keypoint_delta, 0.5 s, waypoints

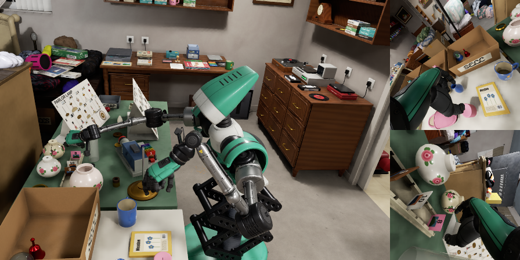R -565 872 1387, -18 76 62, -98 -12 -15, 39, tips 15 10 124, 15 84 126, 6 44 74, -10 40 66, -21 40 59. L -70 657 806, -1 100 0, 94 0 33, 37, tips 15 -11 124, 15 -83 126, 6 -43 74, -10 -40 66, -21 -39 60. Base. Camera 1701, 4 46 89, 100 -8 0

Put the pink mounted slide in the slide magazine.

R501536498495499498504500499t500500500i500499500m500500500r500500500l500500499 L500500500504500501495500499t499500500i500500500m500500500r500500499l500500500 B500500500
